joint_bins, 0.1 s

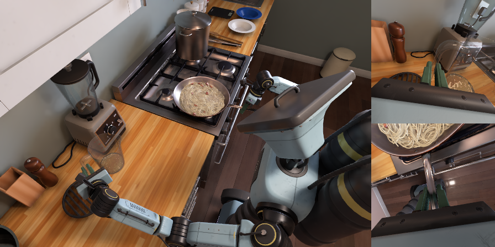R joints -51 61 71 141 -84 95 32, 234 -399 994, 25 22 -94, -6 -97 -24, 19. L joints 52 9 6 76 39 -68 151, 711 252 1088, 84 -43 -32, -44 -90 3, 9. Torso joints 264. Camera 215 461 1879, 23 -57 -79, -92 -40 2

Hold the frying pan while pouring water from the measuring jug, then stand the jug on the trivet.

128 128 128 128 128 128 128 0 127 132 132 122 128 134 123 0 128
